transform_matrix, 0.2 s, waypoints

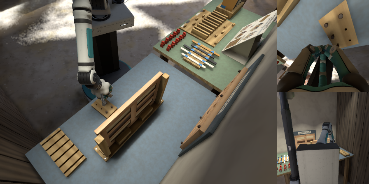R 571 -156 102, -10 30 -95, -88 -48 -6, 6, tips 0 -11 147, 10 -3 147, 6 9 147, -7 10 147, -11 -4 147. Base. Camera 1084 -243 934, -46 27 -85, 44 90 5
matrix: 0.473 -0.876 -0.099 0.571 -0.826 -0.480 0.297 -0.156 -0.308 -0.058 -0.950 0.102; gripper: 0.006; thumb: 0.000 -0.011 0.147; index: 0.010 -0.003 0.147; middle: 0.006 0.009 0.147; ring: -0.007 0.010 0.147; little: -0.011 -0.004 0.147
base: 0.000 0.000 0.000

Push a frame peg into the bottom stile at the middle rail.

matrix: 0.532 -0.846 0.035 0.585 -0.745 -0.449 0.493 -0.109 -0.402 -0.288 -0.869 0.101; gripper: 0.000; thumb: 0.000 0.004 0.138; index: -0.003 0.002 0.139; middle: -0.006 -0.008 0.135; ring: 0.004 -0.005 0.136; little: 0.003 0.001 0.137
